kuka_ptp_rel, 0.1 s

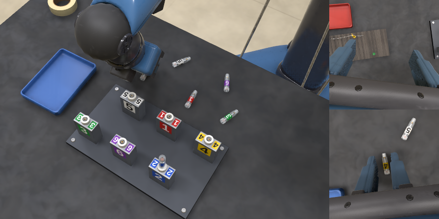R joints -10 40 38 -4 -106 -8, 530 -151 32, -46 -14 -88, -30 95 0, 25. L joints 11 8 117 7 -95 164, 556 282 199, 51 -3 -86, -12 -99 -4, 94. Torso joints 724. Camera 823 169 595, -37 -34 -86, -69 73 1

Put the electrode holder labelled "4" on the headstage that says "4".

R: PTP_REL {A1 -0.08, A2 0.07, A3 -0.90, A4 -0.20, A5 0.82, A6 -0.38}
